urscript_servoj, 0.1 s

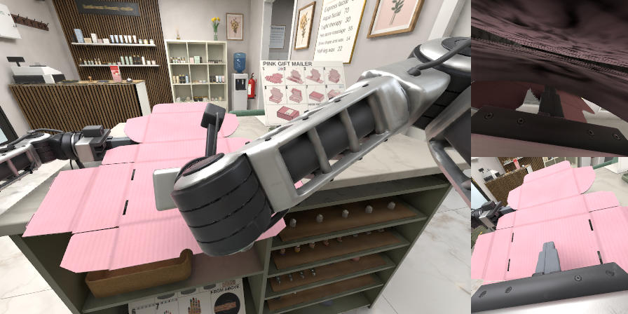R joints 118 19 -99 132 -133 89 -68, 424 5 937, 89 17 -43, 16 -99 -7, 0. L joints 84 33 -78 41 -14 74 -88, 631 149 938, 16 -99 -5, 99 16 0, 0. Torso joints 217. Base. Head -12 27. Camera 130 -18 1120, 87 -18 -45, -20 -98 0
servoj([2.0516, 0.3354, -1.7235, 2.3008, -2.3277, 1.5517, -1.1915]) # right
rq_move(255) # right
servoj([1.4600, 0.5774, -1.3622, 0.7085, -0.2363, 1.2904, -1.5321]) # left
rq_move(255) # left
set_torso([0.217])
set_base([0.000, 0.000, 0.0000])
set_head([-0.2021, 0.4680])

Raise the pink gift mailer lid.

servoj([1.9795, 0.2871, -1.8832, 2.3130, -2.6069, 1.5964, -1.0881]) # right
rq_move(254) # right
servoj([1.4597, 0.5792, -1.3620, 0.7113, -0.2360, 1.2894, -1.5321]) # left
rq_move(254) # left
set_base([0.000, 0.000, 0.0003])
